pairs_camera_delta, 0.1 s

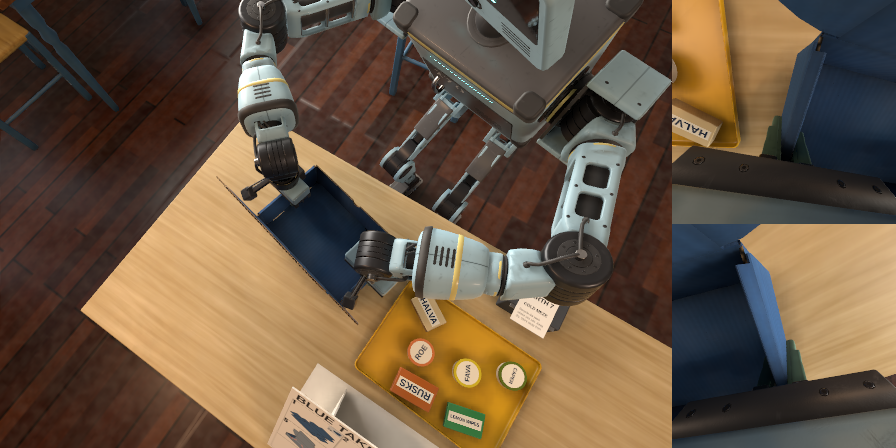R -109 -63 966, 2 32 95, -69 -68 24, 8. L 74 123 894, 1 33 94, -69 -68 24, 8. Base. Camera 946, -2 -33 -94

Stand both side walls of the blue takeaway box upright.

R: position x=-1 y=-1 z=+1 rotation rx=+0.0 ry=-0.2 rz=-0.5 grip=-8 | L: position x=-1 y=+0 z=+0 rotation rx=+0.0 ry=-0.2 rz=-0.4 grip=-4 | base forward=-1 left=+2 turn_left=-0.2
